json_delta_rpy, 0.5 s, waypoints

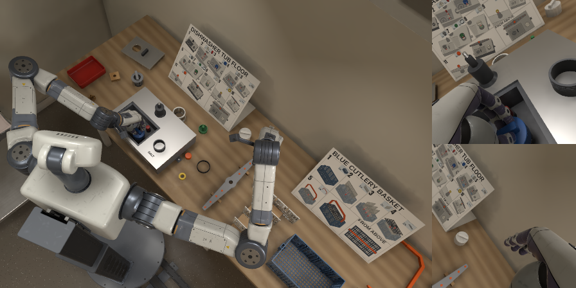R 404 -477 385, 0 0 -100, 100 0 0, 96, tips 15 -12 123, 21 106 124, 4 106 125, -13 107 122, -28 104 102. L 412 31 83, -3 -14 -99, -92 40 -3, 7, tips 16 -37 124, 23 -59 125, 6 -58 125, -10 -43 56, -22 -42 50. Base. Camera -141 -440 1478, 41 9 -91, 37 -92 8

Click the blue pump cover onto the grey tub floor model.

{"right": {"position": {"x": 0.0, "y": 0.2, "z": 0.0}}, "left": {"position": {"x": -0.9, "y": -0.1, "z": -24.6}, "rotation": {"roll": -0.8, "pitch": -1.2, "yaw": -1.1}, "grip": 0.00, "thumb": {"thumb_x": 1.8, "thumb_y": -20.7, "thumb_z": -8.5}, "index": {"index_x": -1.8, "index_y": 11.0, "index_z": -3.9}, "middle": {"middle_x": -0.4, "middle_y": 10.5, "middle_z": -4.8}, "ring": {"ring_x": -0.1, "ring_y": -0.2, "ring_z": -0.2}, "little": {"little_x": 0.4, "little_y": 0.0, "little_z": 0.0}}, "base": {"forward": 0.0, "left": -0.1, "turn_left": 0.0}}
